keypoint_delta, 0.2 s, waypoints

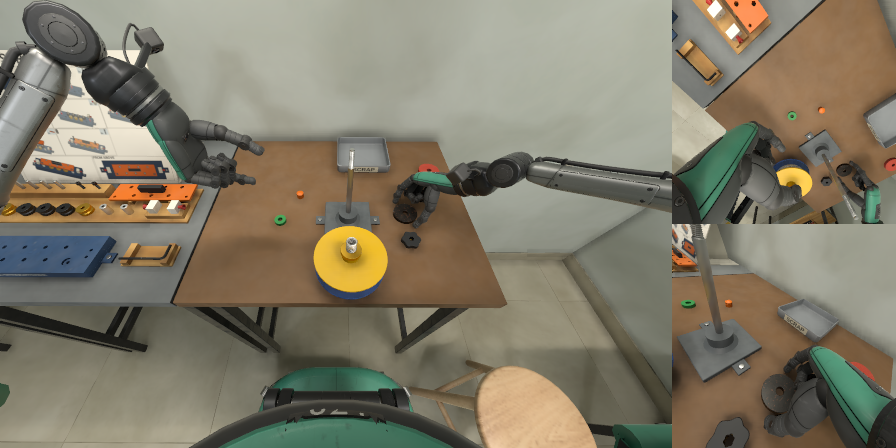R 172 434 365, -34 93 -16, -42 1 91, 47, tips 15 4 124, 15 88 125, 7 44 73, -10 40 65, -21 39 58. L -144 256 314, 91 42 1, 42 -91 1, 35, tips 15 -12 125, 15 -81 126, 6 -44 74, -10 -40 66, -22 -39 60. Base. Head 0 45. Camera 1269, 0 80 60, 100 0 0

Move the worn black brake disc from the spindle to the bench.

R500484500498501504502501496t500503500i500498500m500500500r500500502l500501502 L500500500t499499500i500500500m500500500r500500500l500500500 B500500500 E500500
